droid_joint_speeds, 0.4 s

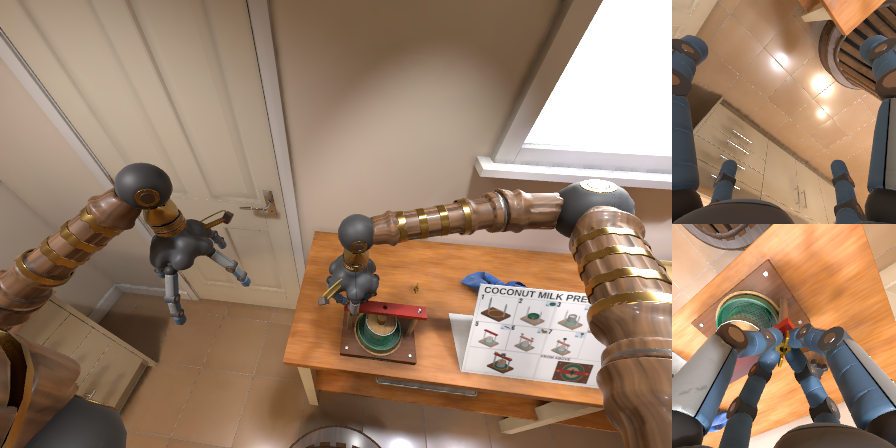R joints 26 87 -106 122 79 -78 89, 487 8 1071, -1 0 -100, 99 16 0, 12, tips 0 -16 179, 15 1 179, -1 16 178, -17 -1 179. L joints -97 -66 102 138 82 -115 140, 444 386 1194, 0 0 -100, 0 -100 0, 195, tips 0 110 179, 110 0 179, 0 -110 179, -110 0 179. Torso joints 503. Base. Camera 117 12 1750, 70 8 -71, 11 -99 0

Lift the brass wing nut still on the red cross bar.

[-0.04, 0.10, -0.08, -0.01, 0.05, 0.12, -1.71, 1.00, 0.000, 0.000, 0.000, 0.000, 0.000, 0.000, 0.000, 0.000, 0.000, 0.000, 0.000, 0.000, 0.01, 0.01, -0.02, 0.00, -0.02, 0.01, -0.01, 0.00, 0.000, 0.000, 0.000, 0.000, 0.000, 0.000, 0.000, 0.000, 0.000, 0.000, 0.000, 0.000, 0.009, 0.000, 0.000, 0.000]
